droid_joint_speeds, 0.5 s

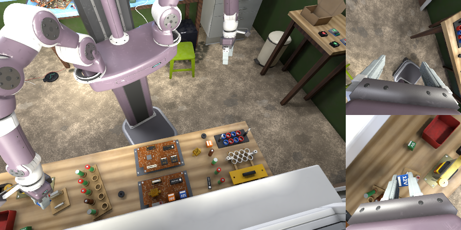R joints 51 32 52 71 71 -5 118, 355 -577 139, 21 -39 -90, -87 -49 1, 27. L joints 77 20 47 94 47 24 89, 203 504 173, 30 -4 -95, 47 -86 18, 94. Torso joints 791. Base. Camera 678 -199 852, -43 29 -86, 57 82 -1

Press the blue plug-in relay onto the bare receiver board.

[-0.20, -0.73, 1.07, -0.44, -0.31, 0.25, -0.16, 1.00, 0.00, 0.00, 0.00, 0.00, 0.00, 0.00, 0.00, 0.00, 0.000, 0.000, 0.000, 0.000]
